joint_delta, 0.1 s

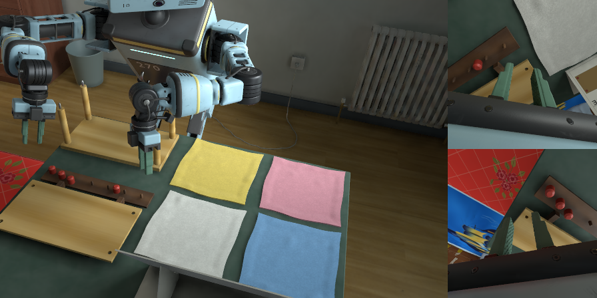R joints 139 32 -96 87 83 -83 9, 653 -186 141, 34 -6 -94, -66 69 -28, 29. L joints 137 29 -93 83 84 -89 11, 645 179 140, 26 10 -96, 65 72 25, 29. Torso joints 262. Base. Camera 1453 595 981, -74 -18 -65, -29 96 7

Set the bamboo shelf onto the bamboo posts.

R490482481455485539404500 L485495492469469540401500 B500500500
